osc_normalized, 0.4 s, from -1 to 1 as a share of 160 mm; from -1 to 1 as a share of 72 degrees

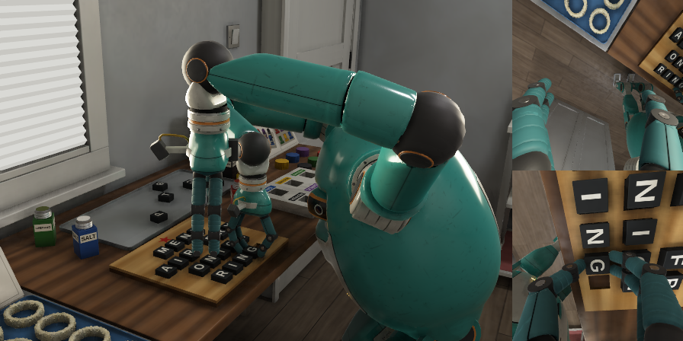R 307 44 35, 0 1 -100, 86 -51 0, 32, tips 0 -25 145, 12 24 146, -12 24 146. L 372 402 258, 0 0 -100, 0 -100 0, 126, tips 0 75 145, 12 -74 147, -12 -74 147. Base. Camera 310 1167 606, -1 -95 -32, -100 0 2

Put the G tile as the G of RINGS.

[-0.001, -0.002, 0.009, 0.000, 0.000, 0.000, 0.36, 0.000, -0.041, 0.007, 0.000, 0.039, 0.004, 0.000, 0.039, 0.004, 0.000, 0.000, 0.000, 0.000, 0.000, 0.000, -1.00, 0.000, 0.000, 0.000, 0.000, 0.000, 0.000, 0.000, 0.000, 0.000, 0.000, 0.000, 0.000]
